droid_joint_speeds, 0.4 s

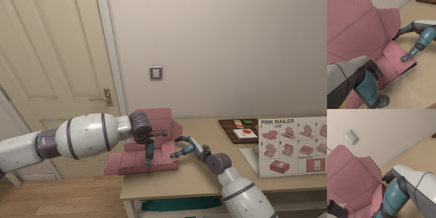R joints 28 26 -9 108 51 -38 55, 730 -149 875, 31 88 -37, 94 -35 -5, 119, tips 23 -10 151, 30 128 154, 6 130 155. L joints 99 33 -88 107 62 -82 70, 642 2 892, -37 4 -93, -93 9 37, 62, tips 22 -17 153, 30 -100 155, 6 -99 155. Torso joints 471. Base. Camera 208 -11 1456, 85 -11 -52, -13 -99 0

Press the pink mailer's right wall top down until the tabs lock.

[0.00, 0.00, 0.00, 0.00, 0.00, 0.00, 0.00, 0.12, -0.003, 0.001, -0.001, 0.000, 0.000, 0.000, 0.000, 0.000, 0.000, 0.01, -0.04, 0.02, -0.04, -0.06, 0.31, -0.62, 0.47, 0.000, 0.000, 0.000, 0.000, 0.000, 0.000, 0.000, 0.000, 0.000, 0.000, 0.000, 0.000, 0.000]
